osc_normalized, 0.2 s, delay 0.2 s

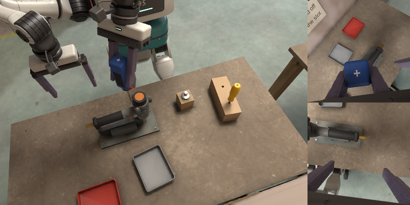R 398 -317 268, 0 0 -100, 0 -100 0, 128. L 500 -148 373, 29 -28 -91, -71 -71 0, 42. Camera 884 -142 854, -50 10 -86, 30 95 -6

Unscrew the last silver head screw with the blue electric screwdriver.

[0.001, 0.000, 0.000, 0.000, 0.000, 0.000, -1.00, -0.091, 0.078, -0.035, 0.000, 0.000, 0.000, 0.50]
